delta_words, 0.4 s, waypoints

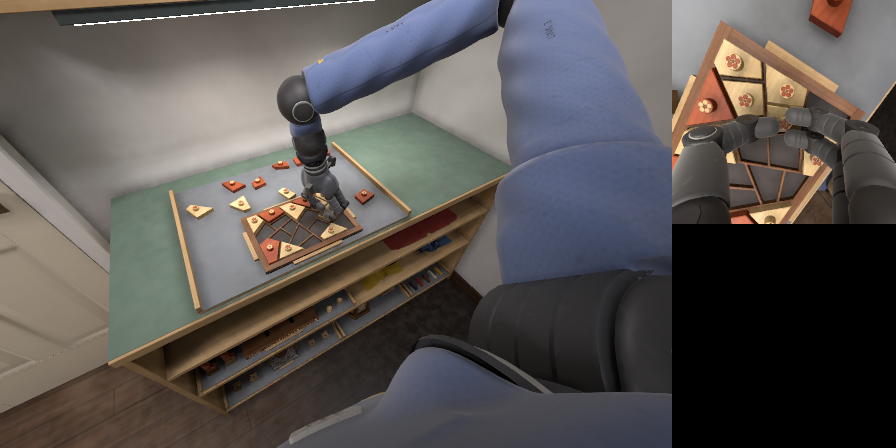R -30 559 584, 12 98 13, 84 -4 -54, 5, tips 0 -17 158, 15 10 160, -15 11 160. Base. Camera 1434, 0 73 69, 100 0 0

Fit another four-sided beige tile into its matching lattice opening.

R up 8 tipaway 0 close 5t500503499i500499500m500498499 B500500500
